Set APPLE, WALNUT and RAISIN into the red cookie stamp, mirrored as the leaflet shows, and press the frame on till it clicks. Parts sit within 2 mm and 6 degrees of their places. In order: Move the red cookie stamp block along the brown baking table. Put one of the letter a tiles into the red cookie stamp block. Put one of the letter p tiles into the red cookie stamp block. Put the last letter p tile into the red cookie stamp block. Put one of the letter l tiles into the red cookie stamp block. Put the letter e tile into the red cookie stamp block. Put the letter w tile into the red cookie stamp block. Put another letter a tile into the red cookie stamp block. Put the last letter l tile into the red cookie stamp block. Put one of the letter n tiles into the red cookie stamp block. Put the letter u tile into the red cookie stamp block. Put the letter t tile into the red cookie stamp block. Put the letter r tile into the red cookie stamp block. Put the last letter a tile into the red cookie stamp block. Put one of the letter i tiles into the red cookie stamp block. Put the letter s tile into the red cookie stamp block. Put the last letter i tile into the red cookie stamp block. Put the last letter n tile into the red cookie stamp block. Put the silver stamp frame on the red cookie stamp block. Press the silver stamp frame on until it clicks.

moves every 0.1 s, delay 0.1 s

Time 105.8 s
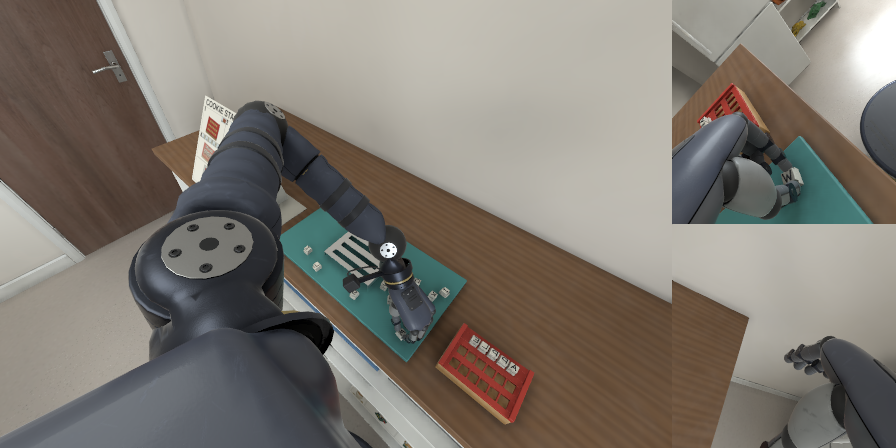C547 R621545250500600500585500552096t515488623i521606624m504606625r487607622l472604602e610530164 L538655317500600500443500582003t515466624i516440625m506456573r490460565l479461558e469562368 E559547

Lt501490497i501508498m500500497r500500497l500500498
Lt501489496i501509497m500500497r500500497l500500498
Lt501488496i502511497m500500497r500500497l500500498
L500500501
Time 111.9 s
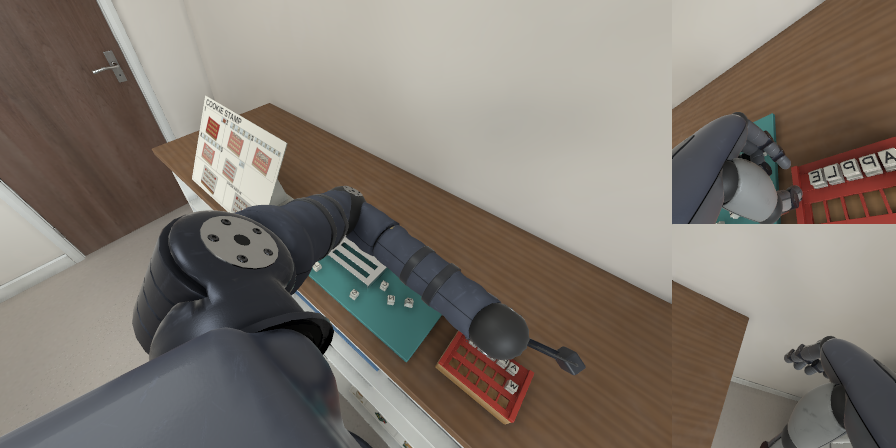C547 R621545250500600500585500552096t515488623i521606624m504606625r487607622l472604602e610530163 L571644318500600500456500410010t515471624i515435626m506456574r490460566l478461559e505595351 E559547

L470500553500484500500e458486519
L469499554500485500500e459483516
L469500554501485500500
L469500554500484501500
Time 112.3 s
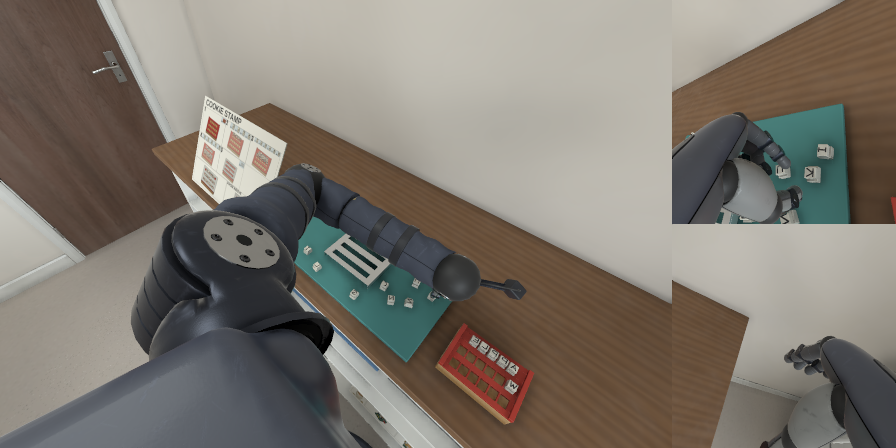C547 R621546250500600500585500552096t515488623i521606624m504606625r487607622l472604602e610530164 L557644342500600500478500402010t515471624i515435626m506456574r490460566l478461560e485588360 E559547

L470500554500484500500
L470500553500485500500
L470500554501485500500e472481504
L469501554501484500500e476481503
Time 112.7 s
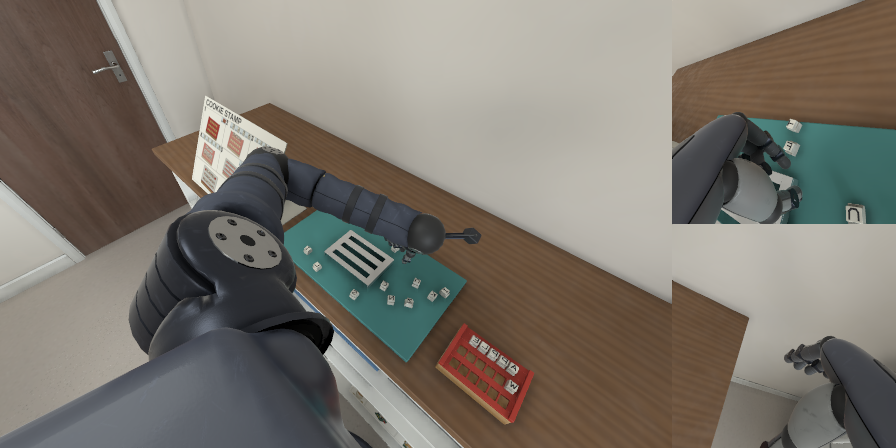C547 R621545250500600500585500552096t515488623i521606624m504606625r487607622l472604602e610530164 L543644366500600499502499400010t515471624i515435626m506456574r490460566l478461560e469581363 E559547

L469501554500484500500e479484501
L470501553500484500500e482487500
L469501553500485501500e486489500
L469502554500485501500
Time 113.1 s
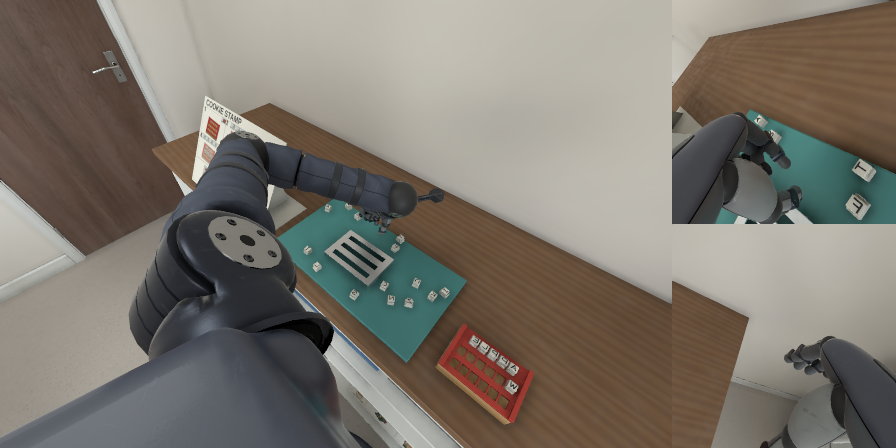C547 R621546250500600500585500552096t515488623i521606624m504606625r487607622l472604602e610530164 L529645390500600499527499404010t515471624i515435626m506456574r490460566l478461560e459574364 E559547

L470503554501484500500
L472504549501485500500
L476505542500488500500
L481506533500491500500
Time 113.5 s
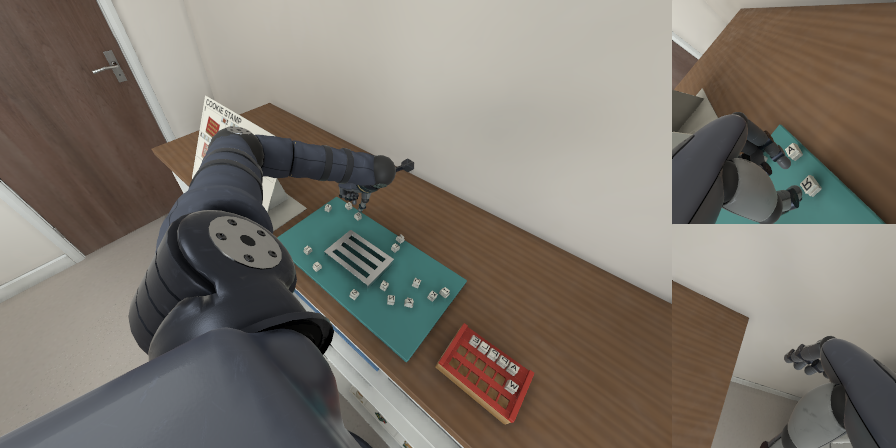C547 R621545250500600500585500552096t515488623i521606624m504606625r487607622l472604602e610530163 L516646413500600499548499412010t515471624i515435626m506456574r490460566l478461560e456572364 E559547

L487507522501494500500
L493506512501496500500
L497504505
hold
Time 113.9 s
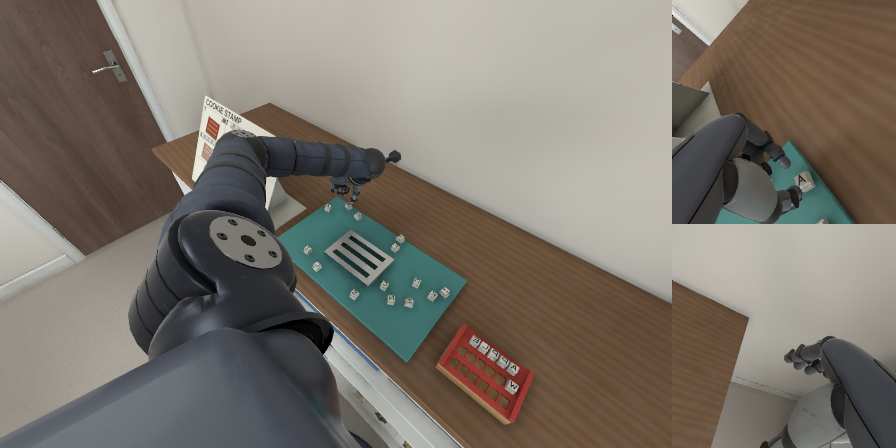C547 R621545250500600500585500552096t515488623i521606624m504606625r487607622l472604602e610530163 L511649422500600499556499417010t515471624i515435626m506456574r490460566l478461560e458573364 E559547

hold
hold
L501506500
L501511500501499500500
L501512500
